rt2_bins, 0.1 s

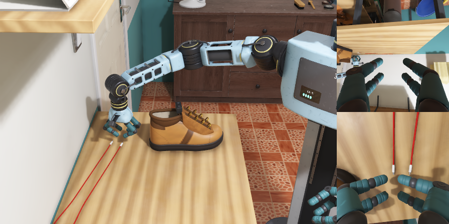R 430 -593 33, -7 -4 -100, 49 -87 0, 16, tips 19 -16 109, 19 16 109, -19 16 109, -19 -16 109. L 470 175 186, 50 -71 -50, 82 58 0, 40, tips 19 28 131, 19 -28 131, -19 -28 131, -19 28 131. Base. Camera 1200 390 875, -62 -60 -51, -69 72 0

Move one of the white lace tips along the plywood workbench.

0 128 127 123 128 128 128 219 128 128 128 128 128 128 128 128 128 128 128 128 128 128 128 128 128 128 163 128 128 128 128 128 128 128 128 128 128 128 128 128 128 128
